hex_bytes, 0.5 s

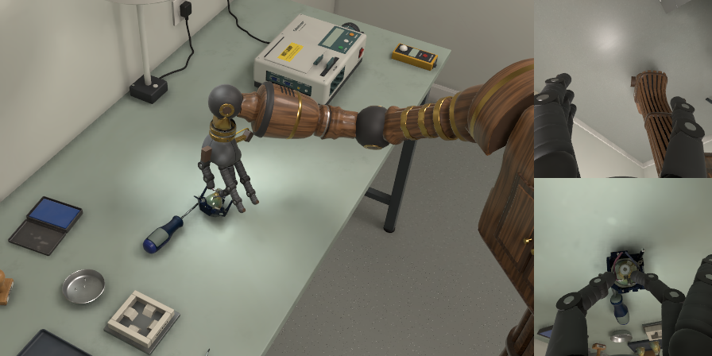R -79 1147 1121, -9 99 -15, 75 -3 -66, 19, tips 0 -19 145, 23 100 131, 0 18 146, -23 100 131. L 315 887 294, 0 100 0, -28 0 96, 126, tips 0 76 145, 23 -74 147, 0 -74 147, -23 -74 147. Camera 1214, 2 70 71, 100 -3 0

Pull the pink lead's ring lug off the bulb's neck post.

7C981980D7FE8007F1FFF8008417FF8008008008007C77FD8007F480B7FB7E57FE8008007F0000800800800800800800800800800800800800
